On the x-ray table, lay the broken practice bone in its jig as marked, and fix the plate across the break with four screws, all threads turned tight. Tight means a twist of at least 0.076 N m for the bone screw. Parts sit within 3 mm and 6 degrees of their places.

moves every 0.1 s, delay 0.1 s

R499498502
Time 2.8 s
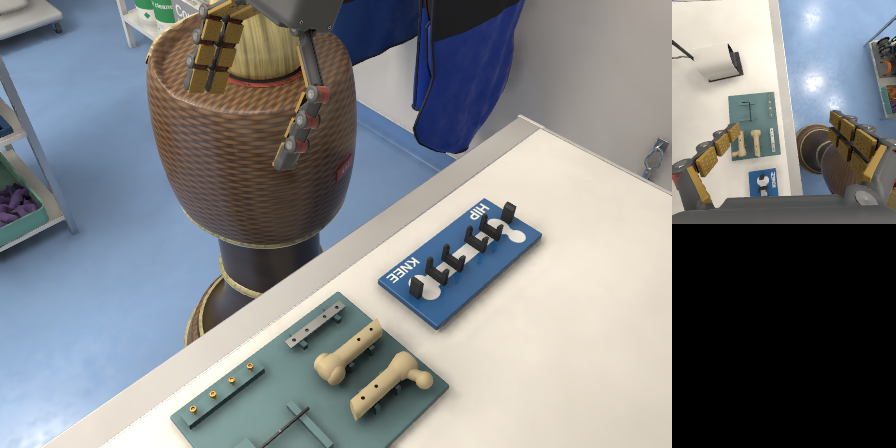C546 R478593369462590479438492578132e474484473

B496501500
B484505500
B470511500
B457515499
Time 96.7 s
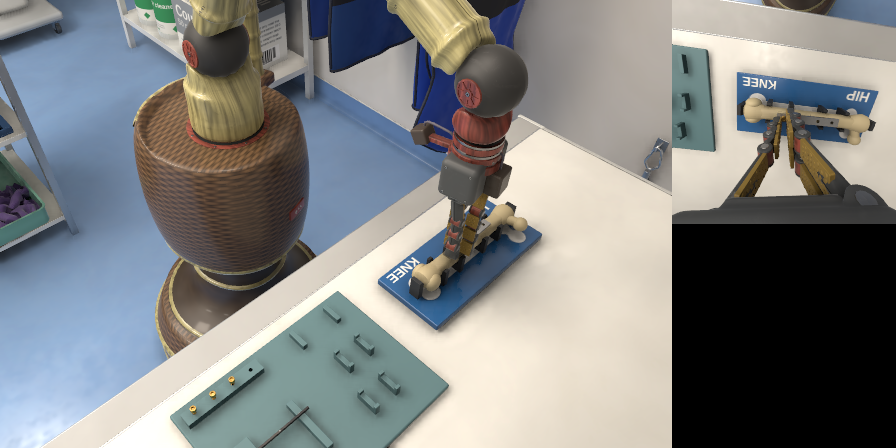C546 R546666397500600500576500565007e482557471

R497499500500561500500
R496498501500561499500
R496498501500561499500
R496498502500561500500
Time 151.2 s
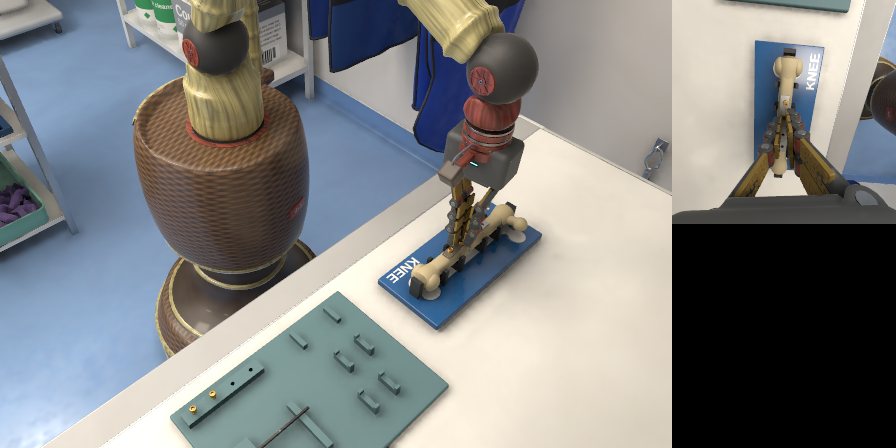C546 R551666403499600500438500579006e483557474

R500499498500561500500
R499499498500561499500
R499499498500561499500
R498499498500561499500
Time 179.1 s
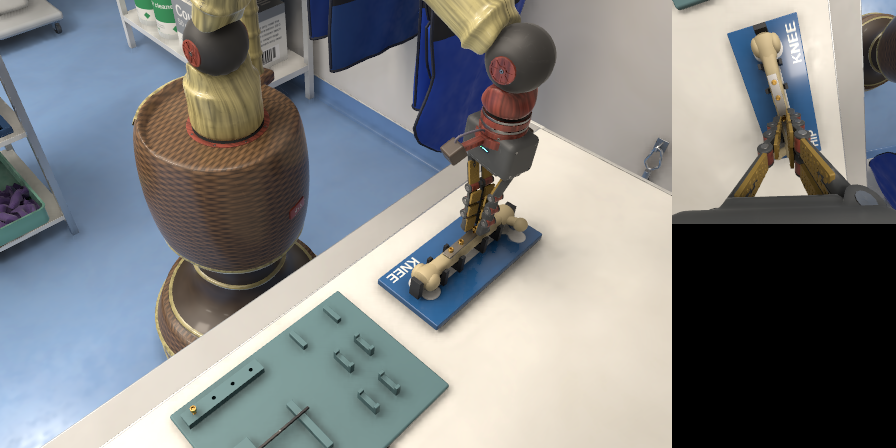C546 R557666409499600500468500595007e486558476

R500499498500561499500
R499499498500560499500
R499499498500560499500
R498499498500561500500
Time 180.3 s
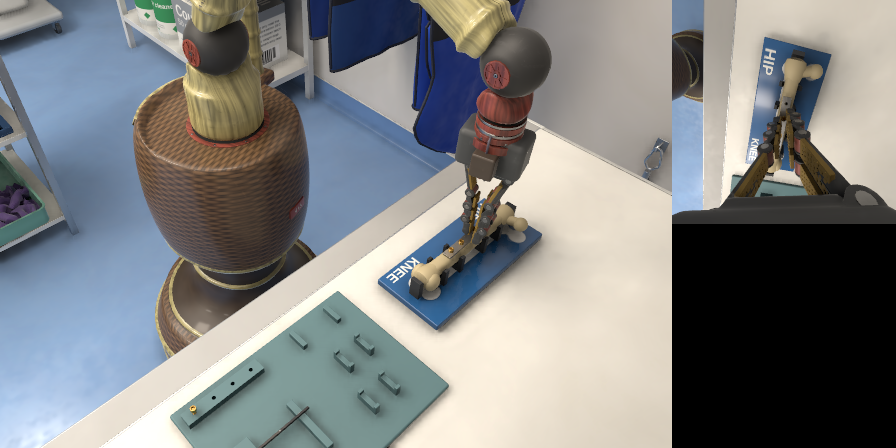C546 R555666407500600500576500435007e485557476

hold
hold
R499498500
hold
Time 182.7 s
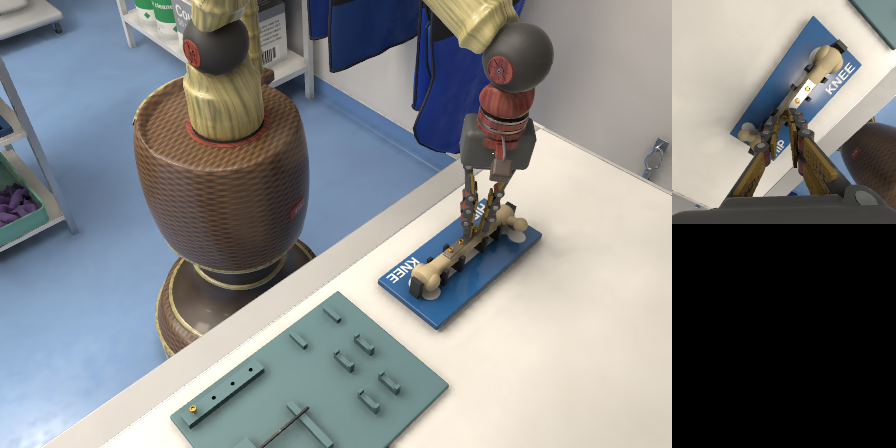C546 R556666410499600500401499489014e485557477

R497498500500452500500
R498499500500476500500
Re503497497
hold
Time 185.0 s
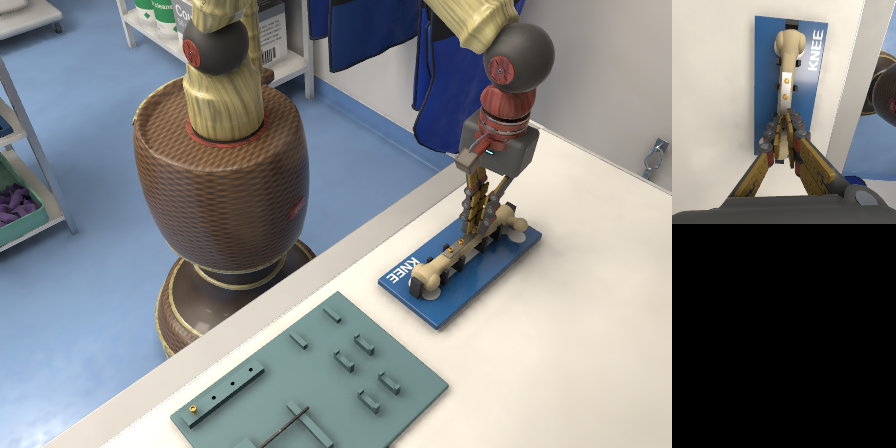C546 R557666409499600500439500579007e486557476

R500499498500561500500
R499499498500561499500
R499499498500561499500
R498499498500561500500
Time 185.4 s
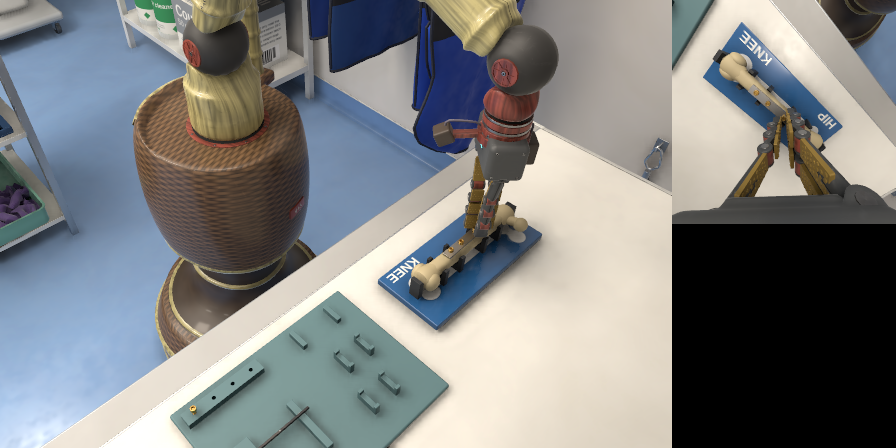C546 R557666408500600500523500597007e486558475

R498499498500561500500
R497499499500561500500
R497499499500560499500
R496499500500560499500
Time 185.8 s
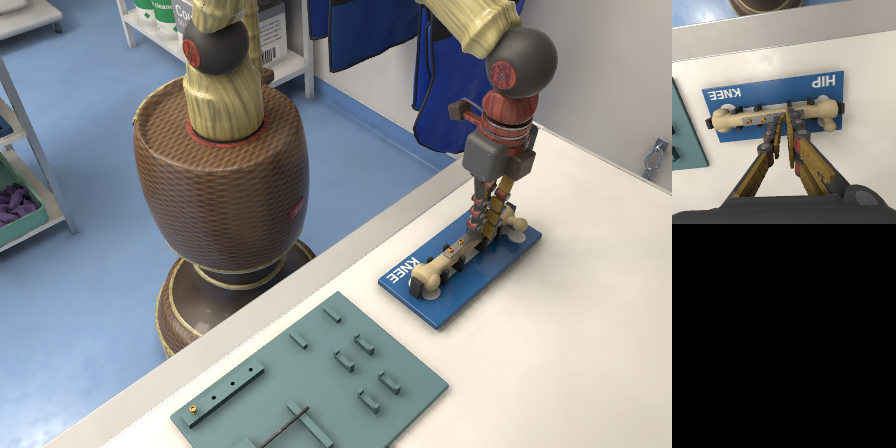C546 R556666407499600500590501543007e486558475

R496499501500561500500
R496499501500561500500
R496499502500561500500
R497498502500548500510
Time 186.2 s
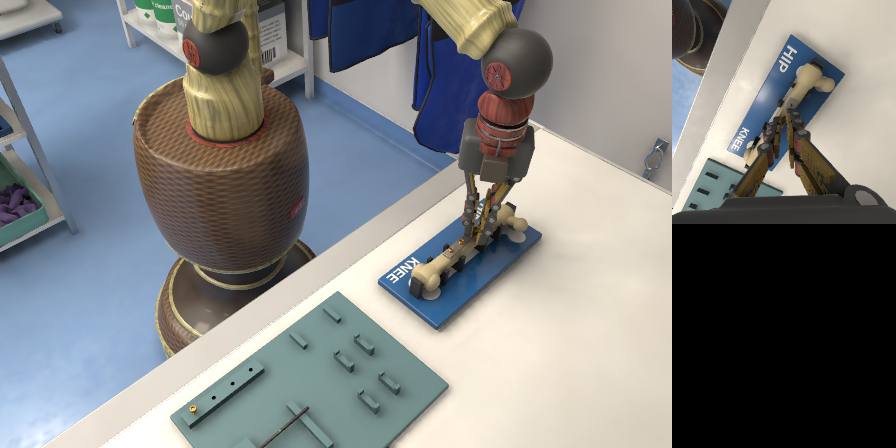C546 R555666407499600500591501458007e485557475

R498498502500524500507
hold
hold
hold
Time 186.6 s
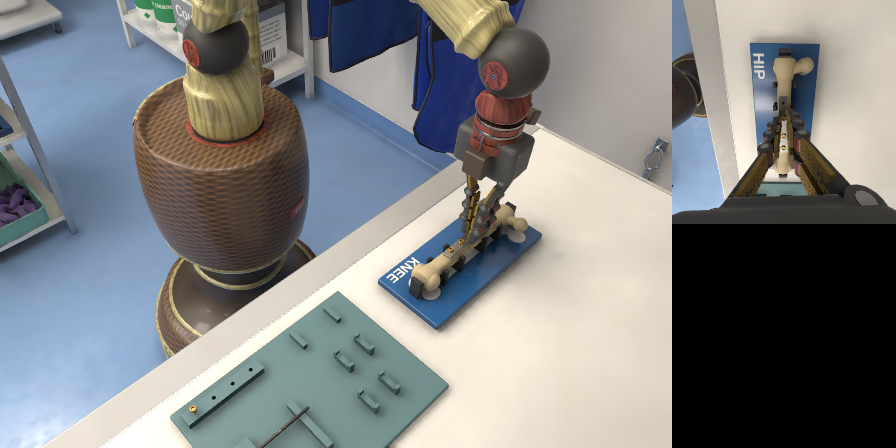C546 R555666407499600501572501431010e485557475

hold
R500498500500487500500
R501498499500464500500
R502499499500446500500
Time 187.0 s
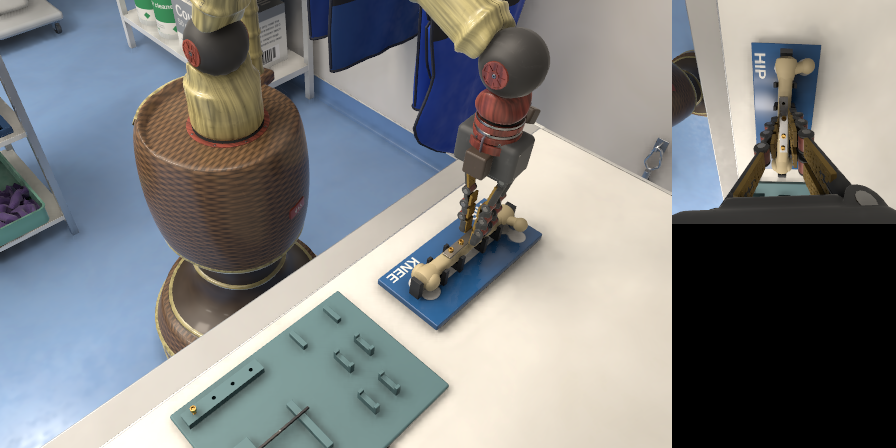C546 R555666407499600501581501442014e485557475

R503499500500440500500
R503498501500439500500
R503498501499439500500
R502498502500439500500
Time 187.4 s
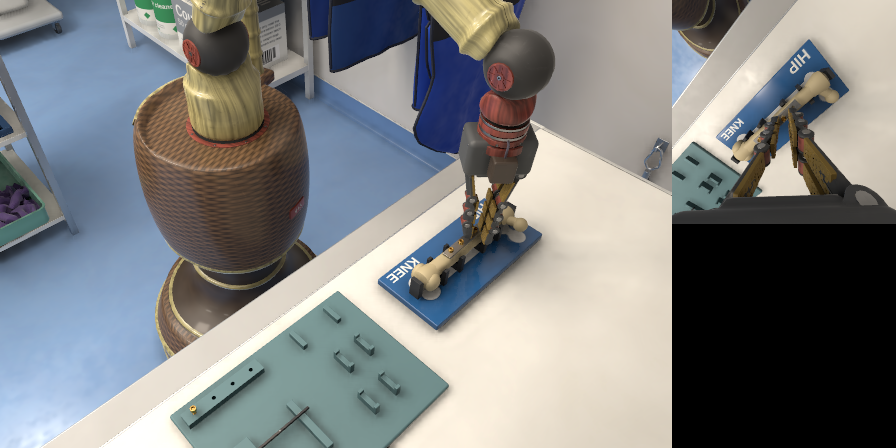C546 R556666407499600501597501524014e486558475

R502498503500439500500
R502498503500439500500
R501499504500439500500
R500499504500439500500
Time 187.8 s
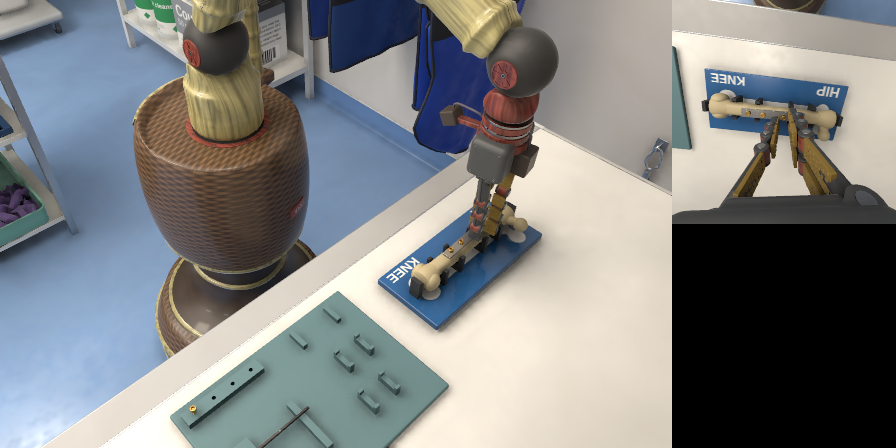C546 R557666407499600500552500586014e486558475

R499498504500439500500
R498498504500439500500
R498498504500439500500
R497498504500439500500
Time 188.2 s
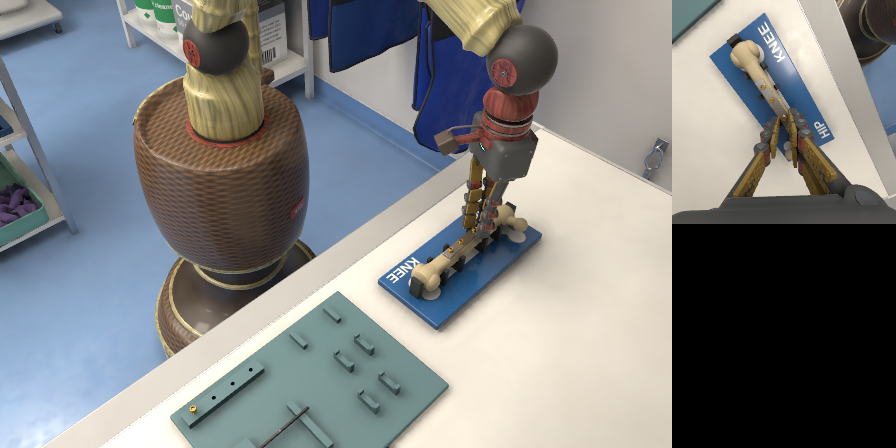C546 R557666409499600501456499590014e486557476

R497498503500439500500
R496499502500439500500
R496499502500439500500
R496499501500439500500
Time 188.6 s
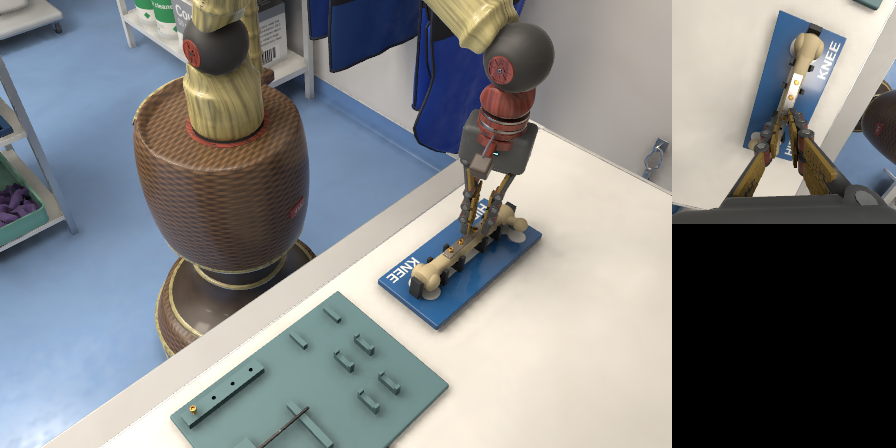C546 R556666410499600500402499522014e485557477

R496498500500440500500
R496498500500453500500
R498498500500476500500
R499499501
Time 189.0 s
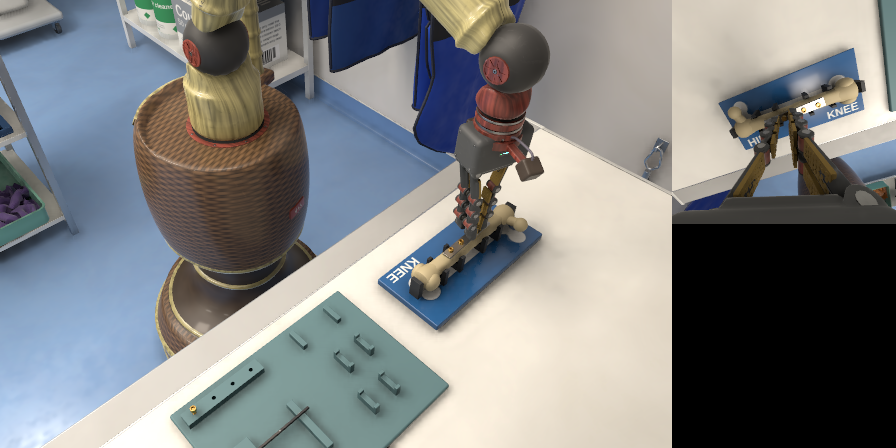C546 R555666410499600501414499450014e484557477

hold
hold
R499498501500500500486
hold
hold
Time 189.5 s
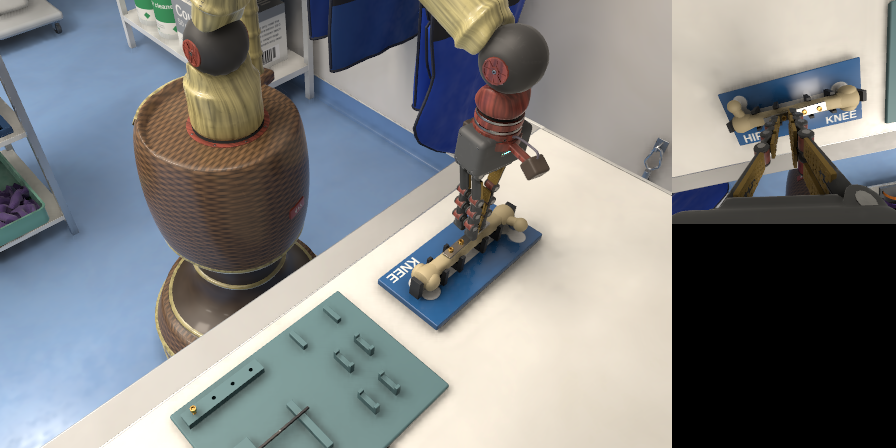C546 R555666410499600501415499448014e484557477

hold
hold
hold
hold
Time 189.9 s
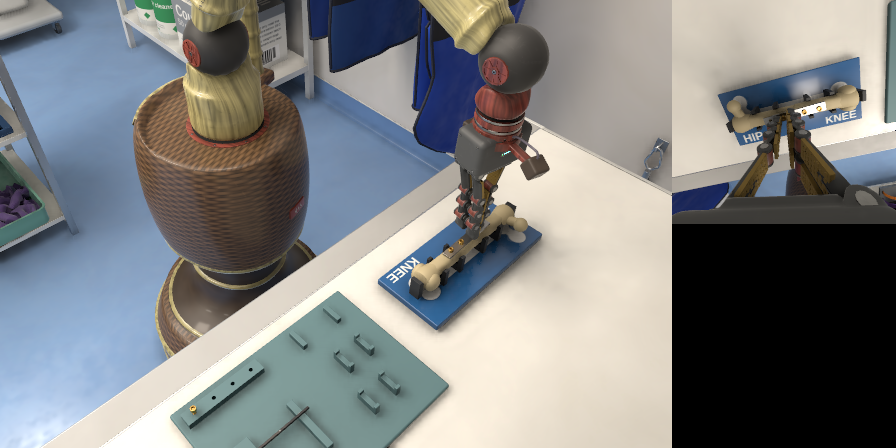C546 R555666410499600501415499448008e484557477

hold
hold
hold
R500498501500513499500
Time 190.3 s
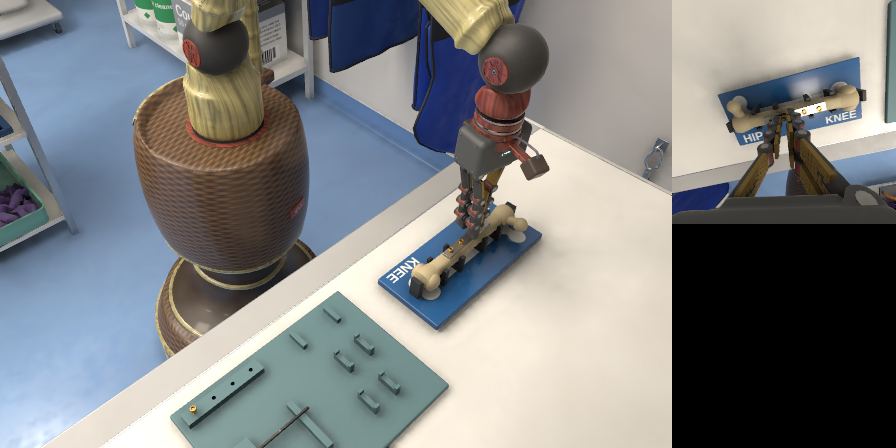C546 R555666410499600501415499448007e484557477

R502498501500537499500
R502498501500554500500
R503498501500560500500
R503498500500561500500
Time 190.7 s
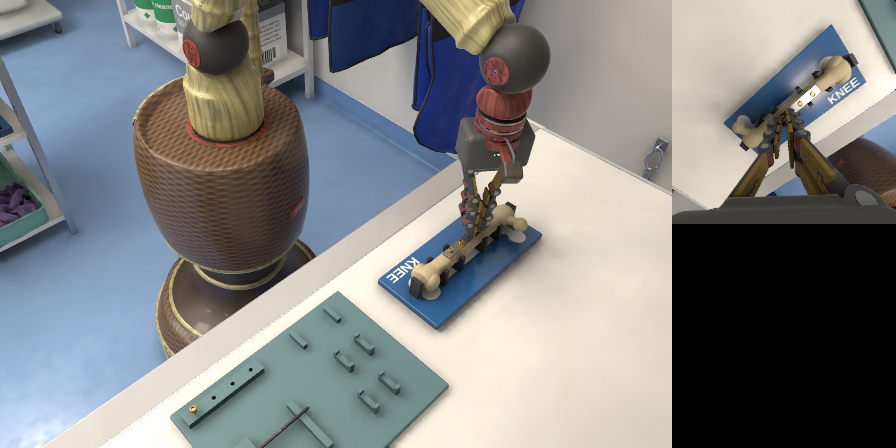C546 R556666410499600501401499513007e485557477

R502498499500561500500
R502498499500561500500
R501498498500561500500
R501498498500561500500
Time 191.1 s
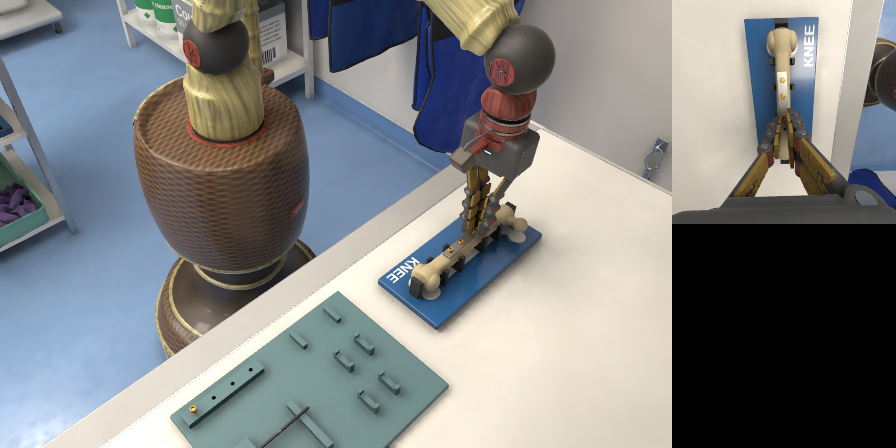C546 R557666409499600501448499585007e486557476

R500498497500561500500
R499498497500561500500
R498498498500561500500
R498498498500561500500
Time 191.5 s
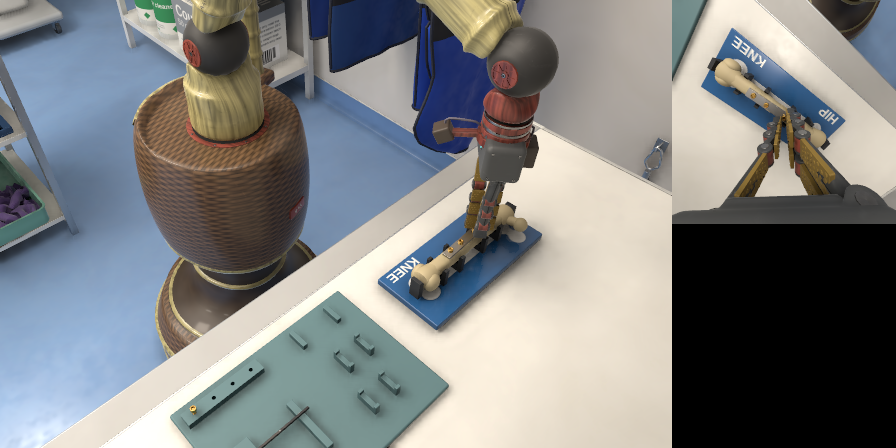C546 R557666408499600501534500594007e486558475

R497499499500561500500
R497499499500561500500
R496498500500561500500
R496498500500561500500
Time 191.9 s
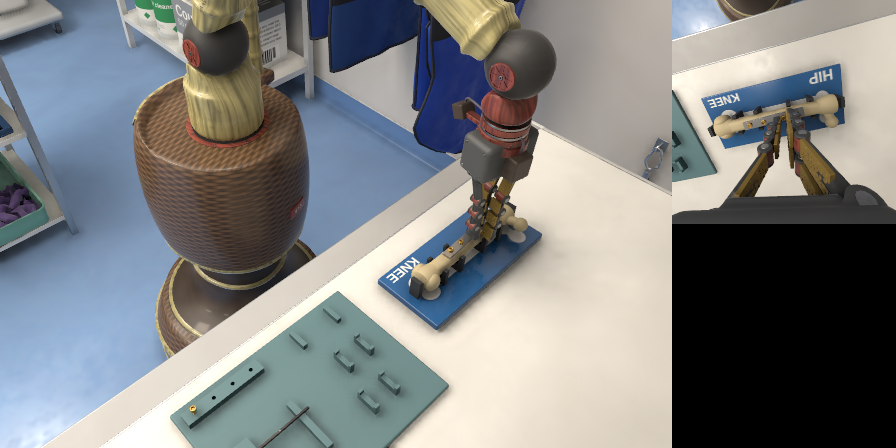C546 R556667407499600500594501533007e486558475

R496498501500560500500
R496498502500560500500
R497498503500561500500
R498498503500548500510
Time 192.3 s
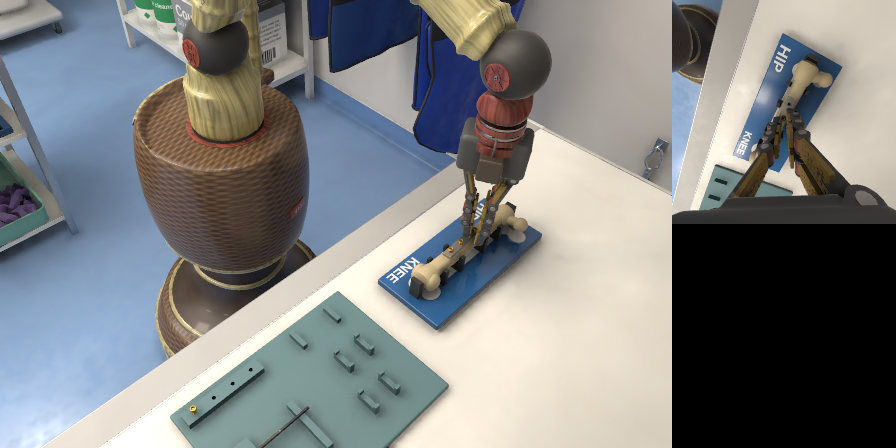C546 R555667407499600500585501448007e485558475

R499498502500524500507
hold
hold
hold
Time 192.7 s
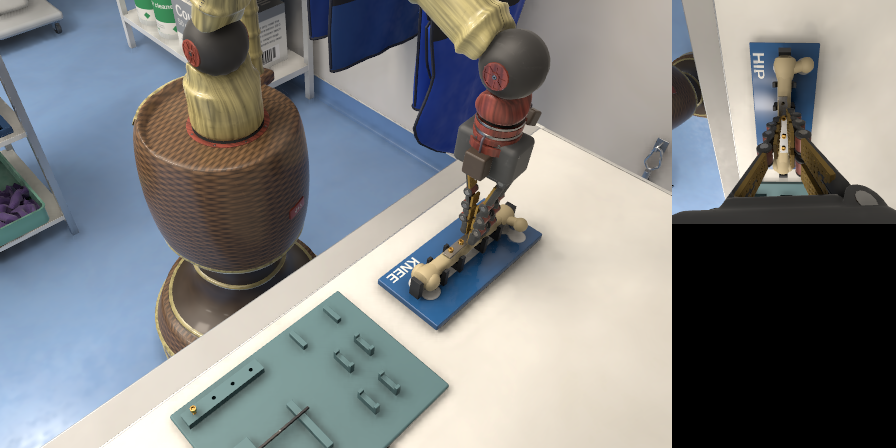C546 R555667407499600500572501431014e485557475

hold
R500498500500487500500
R501498500500463500500
R502498499500446500500
